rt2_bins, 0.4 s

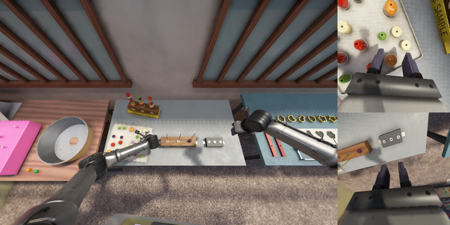R 436 -354 318, 0 0 -100, 0 -100 0, 24. L 415 214 66, 34 53 -78, 84 -55 0, 47. Base. Head 6 64. Camera 221 6 940, 43 4 -90, 10 -99 0

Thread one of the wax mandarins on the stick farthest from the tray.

0 128 128 128 128 128 128 189 128 130 102 128 128 128 128 128 128 128 128 128
